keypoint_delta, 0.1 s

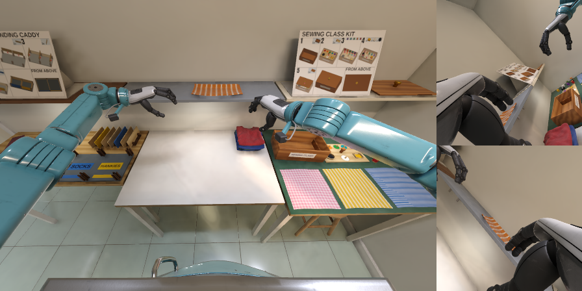R 139 304 428, -21 87 45, -37 -50 78, 62, tips 15 8 124, 21 85 126, 4 85 125. L -206 319 524, 60 77 24, -71 64 -29, 63, tips 15 -8 124, 21 -86 125, 4 -86 125. Base. Head 0 46. Camera 1560, 0 72 70, 100 0 0

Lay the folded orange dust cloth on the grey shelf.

done
